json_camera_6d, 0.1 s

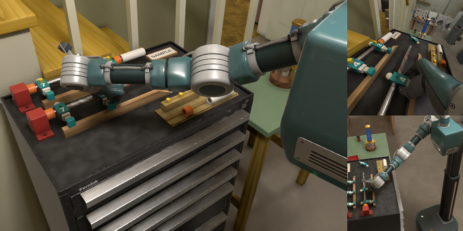R -207 -56 1009, -26 49 83, 80 -37 47, 14, tips 15 25 124, 15 64 125, 7 45 63, -10 43 56, -22 42 51. Base. Camera 651, 2 -77 -64
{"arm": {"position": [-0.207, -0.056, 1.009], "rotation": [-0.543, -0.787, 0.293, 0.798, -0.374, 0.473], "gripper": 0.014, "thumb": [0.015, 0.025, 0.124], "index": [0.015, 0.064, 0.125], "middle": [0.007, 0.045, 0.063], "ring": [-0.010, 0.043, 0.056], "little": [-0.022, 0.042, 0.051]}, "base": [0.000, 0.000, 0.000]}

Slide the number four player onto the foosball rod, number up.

{"arm": {"position": [-0.214, -0.053, 1.005], "rotation": [-0.543, -0.786, 0.295, 0.796, -0.371, 0.478], "gripper": 0.001, "thumb": [0.016, 0.042, 0.120], "index": [0.017, 0.048, 0.120], "middle": [0.007, 0.044, 0.064], "ring": [-0.010, 0.043, 0.056], "little": [-0.021, 0.041, 0.052]}, "base": [0.000, 0.000, 0.000]}
